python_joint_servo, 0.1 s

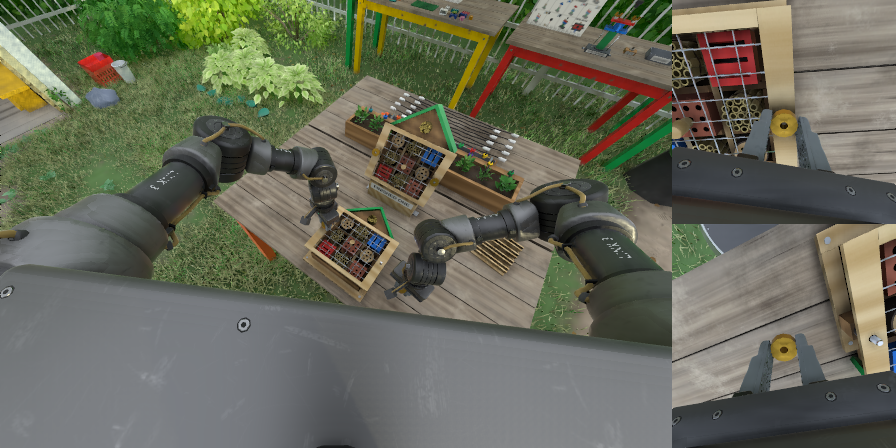R joints 65 24 -120 117 -62 -38 -142, 302 -183 118, 0 0 -100, 63 78 0, 27. L joints 72 7 -115 71 -59 -8 109, 506 97 118, -1 0 -100, 73 68 0, 29. Torso joints 909. Base. Camera 114 9 847, 48 6 -88, 12 -99 0
right.servo_j([1.139, 0.424, -2.090, 2.035, -1.087, -0.657, -2.478])
right.gripper.move(0.027)
left.servo_j([1.260, 0.117, -2.011, 1.247, -1.032, -0.144, 1.906])
left.gripper.move(0.029)
torso.move(0.909)
base.move(0.000, 0.000, 0.000)

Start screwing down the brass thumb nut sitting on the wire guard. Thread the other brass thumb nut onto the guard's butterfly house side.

right.servo_j([1.206, 0.340, -2.054, 1.951, -1.113, -0.538, -2.627])
right.gripper.move(0.017)
left.servo_j([1.258, 0.115, -2.012, 1.242, -1.029, -0.143, 1.903])
left.gripper.move(0.017)
